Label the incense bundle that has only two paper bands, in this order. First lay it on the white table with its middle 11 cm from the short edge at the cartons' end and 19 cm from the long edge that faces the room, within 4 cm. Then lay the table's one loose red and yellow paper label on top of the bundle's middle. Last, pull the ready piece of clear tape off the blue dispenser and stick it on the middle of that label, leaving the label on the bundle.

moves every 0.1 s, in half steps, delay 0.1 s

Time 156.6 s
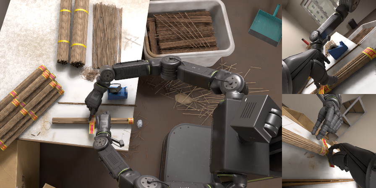C570 R478862361485595472454468417000t527566579i524592602m505534554r492531550l481531546e566822402 L494852348499594534502534406028t513488604i513433605m505463562r492466555l482467550e533776265

L505530503
L503538500496500501500
L502538499497500500500
L502530499
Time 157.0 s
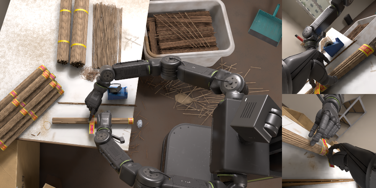C570 R478862361485595472454468417000t527566579i524592602m505534554r492531550l481531546e566822402 L495857349499597525502525403028t513488604i513433605m505463562r492466555l482467550e533776271

L502520499
L502512499
hold
hold
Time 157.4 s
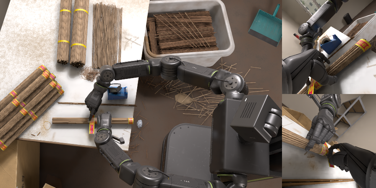C570 R478862361485595472454468417000t527566579i524592602m505534554r492531550l481531546e566822402 L495861348500597524502524403028t513488604i513433605m505463562r492466555l482467550e533779272

Ri500496502
hold
hold
L502498499
